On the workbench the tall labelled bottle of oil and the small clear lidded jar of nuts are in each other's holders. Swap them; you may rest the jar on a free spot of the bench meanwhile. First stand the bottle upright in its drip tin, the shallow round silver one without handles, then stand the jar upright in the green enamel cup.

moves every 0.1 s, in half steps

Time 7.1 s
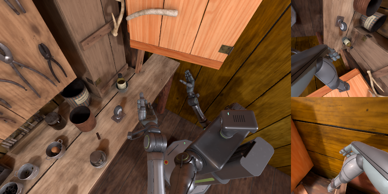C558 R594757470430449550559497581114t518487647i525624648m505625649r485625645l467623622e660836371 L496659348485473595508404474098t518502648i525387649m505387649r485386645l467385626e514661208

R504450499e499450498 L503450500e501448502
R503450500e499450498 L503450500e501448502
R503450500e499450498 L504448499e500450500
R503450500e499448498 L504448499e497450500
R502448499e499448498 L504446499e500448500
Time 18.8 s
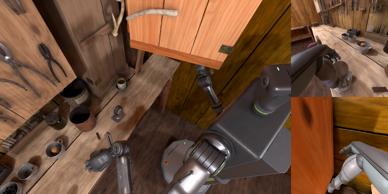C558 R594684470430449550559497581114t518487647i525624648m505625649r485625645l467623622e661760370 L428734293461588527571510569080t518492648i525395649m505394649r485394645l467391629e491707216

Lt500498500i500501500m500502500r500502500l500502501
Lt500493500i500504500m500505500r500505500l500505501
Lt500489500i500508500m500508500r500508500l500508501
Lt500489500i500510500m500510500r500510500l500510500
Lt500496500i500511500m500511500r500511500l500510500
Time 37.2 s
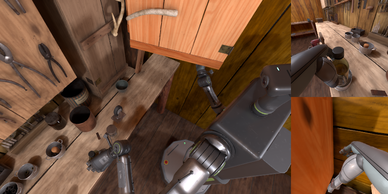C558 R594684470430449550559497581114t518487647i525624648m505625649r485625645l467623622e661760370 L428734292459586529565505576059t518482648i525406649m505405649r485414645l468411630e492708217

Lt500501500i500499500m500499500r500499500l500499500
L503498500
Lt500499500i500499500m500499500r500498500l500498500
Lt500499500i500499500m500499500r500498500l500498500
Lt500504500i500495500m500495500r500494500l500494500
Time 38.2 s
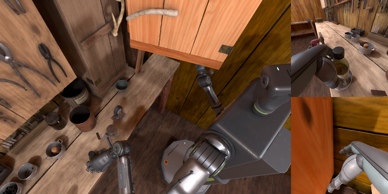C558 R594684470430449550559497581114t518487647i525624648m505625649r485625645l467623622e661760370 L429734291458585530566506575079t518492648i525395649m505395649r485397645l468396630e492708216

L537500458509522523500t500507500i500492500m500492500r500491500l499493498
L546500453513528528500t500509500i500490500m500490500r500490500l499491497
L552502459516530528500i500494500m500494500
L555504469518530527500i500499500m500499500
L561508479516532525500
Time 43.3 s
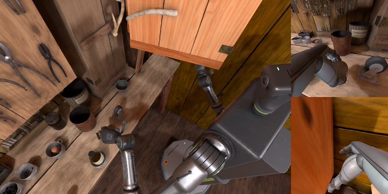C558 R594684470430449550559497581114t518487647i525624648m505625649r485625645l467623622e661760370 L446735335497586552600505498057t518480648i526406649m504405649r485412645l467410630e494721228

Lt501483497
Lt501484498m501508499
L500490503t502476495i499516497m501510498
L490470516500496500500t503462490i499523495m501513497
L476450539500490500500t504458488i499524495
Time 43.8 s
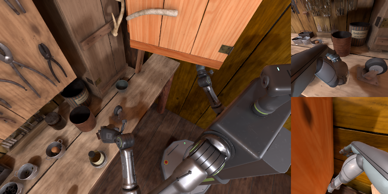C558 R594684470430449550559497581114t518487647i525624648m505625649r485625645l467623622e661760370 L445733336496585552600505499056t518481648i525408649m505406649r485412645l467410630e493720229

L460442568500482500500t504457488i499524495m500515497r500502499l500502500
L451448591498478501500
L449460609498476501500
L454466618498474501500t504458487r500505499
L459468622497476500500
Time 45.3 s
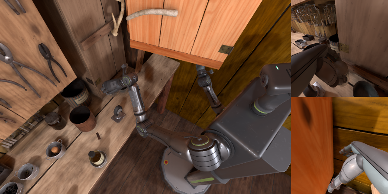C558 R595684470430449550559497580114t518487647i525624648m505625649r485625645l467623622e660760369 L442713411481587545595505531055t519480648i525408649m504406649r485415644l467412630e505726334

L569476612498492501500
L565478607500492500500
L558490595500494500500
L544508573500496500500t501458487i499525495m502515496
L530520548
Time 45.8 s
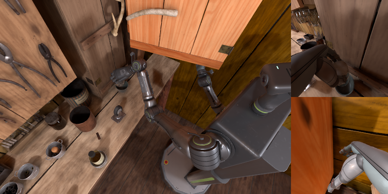C558 R595684471430449550559497581114t518487647i525624648m505625649r485625645l467623622e660760369 L454712432478588543593506536056t518480648i525408649m504406649r485415644l467412630e518717353

L517518523
hold
hold
hold
hold
hold
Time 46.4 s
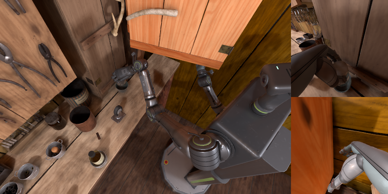C558 R595684471430449550559497581114t518487647i525624648m505625649r485625645l467623622e661760369 L455714434478588543593506536056t518480648i525408649m505406649r485415644l467412630e521717355

hold
L498496494
L496496493
hold
hold
hold
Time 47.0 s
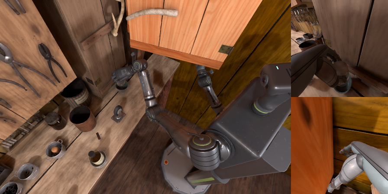C558 R595684471430449550559497581114t518487647i525624648m505625649r485625645l467623622e661760369 L455714434478588543593505536056t518480648i525408649m505406649r485415644l467412630e520717355

L500500497500498500500
L502518499499498498500
L502540499
L503562497496500498500
L502570496496500498500
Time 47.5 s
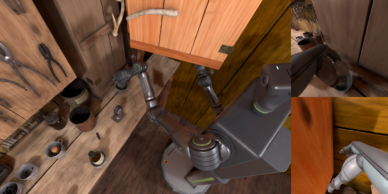C558 R595684471430449550559497581114t518487647i525624648m505625649r485625645l467623622e661760369 L455722434479589541593505537056t518480648i525408649m505406649r485415644l467412630e522719354

L502566496496500498500
L502558496
L502544496
L502534496
L500518497
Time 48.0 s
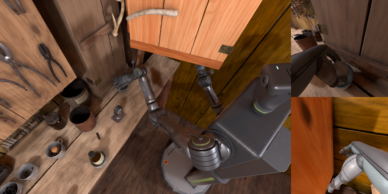C558 R595684471430449550559497581114t518487647i525624648m505625649r485625645l467623622e661760369 L455733434479589540593505537056t518480648i525408649m505406649r485415644l467412630e525724351

hold
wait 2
Lt501468492i500519496m500512497r501503500
Lt500489498i500506499m500504499r500501500
Lt500501500i499500500m500499500r500499500
Li499499500l500499500
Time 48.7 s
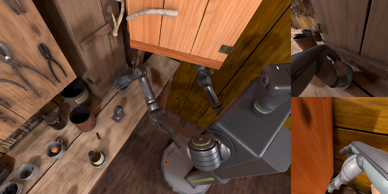C558 R595684471430449550559497581114t518487647i525624648m505625649r485625645l467623622e661760369 L455734434479589540593505537059t518483648i525406649m505405649r485414644l467412630e525724351

Li500499500m500499500r500499500l500498500
Lt500499500i500499500m500499500r500498500
Lt499502500i500497500m500497500r500496500l500496500
Lt499506500i500494500m500493500r500491500l500492500
Lt499510500i500491500m500492500r500487500l501490500
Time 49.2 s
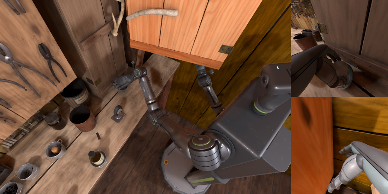C558 R595684471430449550559497581114t518487647i525624648m505625649r485625645l467623622e661760369 L455734434479589540593505537068t518487648i525401649m504400649r485407645l467405630e525724351

Lt500506500i500495500m500495500
Lt500501500i500499500m500499500l500496500
Li500503500m500502500l499497500
L502494496t500502500i500499500m500499500r500496500l499495500
L507474486t500506500i500494500m500495500r500493500l500496500
L512450474t500510500i500490500m500491500r500490500l501494499
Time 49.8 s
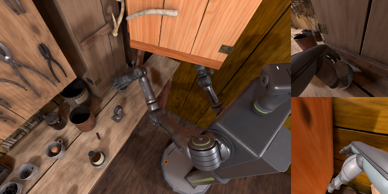C558 R595684471430449550559497581114t518487647i525624648m505625649r485625645l467623622e661760369 L455733433479589540593505537078t518492648i525396649m504396649r485396645l467394630e525724351

L519424460t500511500i500489500m500489500r501489500l500490496
L524410451t500511500i500489500m500489500r501489500l499489495
L526406447t500511500i500490500m500489500r500490500l499488495
L525410450t500510499i500491499m500490500r500489500l499489495
L522424455l499492496
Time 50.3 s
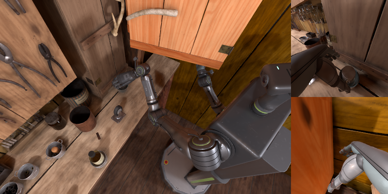C558 R595684471430449550559497581114t518487647i525624648m505625649r485625645l467623622e661760369 L460715424479589540593505537114t517510648i525378649m504378649r485379645l467382625e525723351

L517438462r500496500l499495497
L511462475
L504480486
Li500499500l500500501
hold
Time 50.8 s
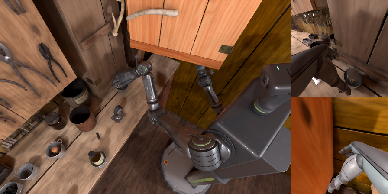C558 R595684471430449550559497581114t518487647i525624648m505625649r485625645l467623622e661760369 L462707419479589540593505537114t517513647i525376649m504375649r485375645l466377622e524722352

Ll501500500
hold
Ll500498499
hold
hold
hold
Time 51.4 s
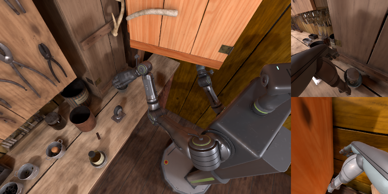C558 R595684471430449550559497581114t518487647i525624648m505625649r485625645l467623622e661760369 L462707419479589540593505537114t518513647i525376648m504375649r485375645l467377622e524722352

hold
hold
hold
hold
hold
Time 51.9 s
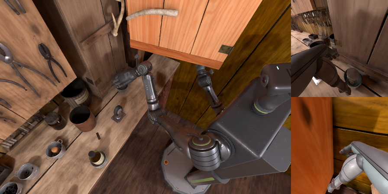C558 R595684471430449550559497581114t518487647i525624648m505625649r485625645l467623622e661760369 L462708419479589540593505537114t518513647i525376648m504375649r485375645l467377622e524722352

hold
hold
hold
hold
hold
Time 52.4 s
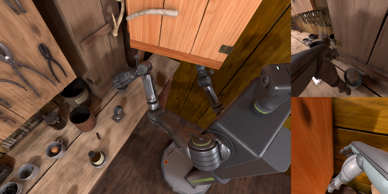C558 R595684471430449550559497581114t518487647i525624648m505625649r485625645l467623622e661760369 L462708419479589540593505537114t518513647i525376648m504375649r485375645l467377622e524722352

done
